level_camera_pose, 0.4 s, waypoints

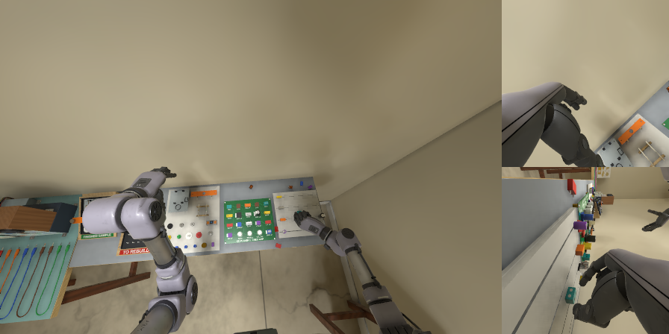R 260 887 160, -10 57 81, -99 -17 0, 16, tips 15 25 124, 23 70 125, 5 43 74, -11 40 66, -27 38 59. L -290 556 178, -7 100 6, -5 5 -100, 96, tips 15 12 123, 26 -105 124, 5 -106 125, -16 -106 122, -40 -102 103. Base. Head -6 64. Camera 930, 0 90 43, 100 0 0
R565722290490557581401483500016t500500500i500500500m500500500r500500500l500500500 L428639295493600506495505400096t500500500i500500500m500500500r500500500l500500500 B500500500 E500500

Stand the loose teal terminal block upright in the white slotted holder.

R565726290491557581401483500018t500499500m500500501l500500501
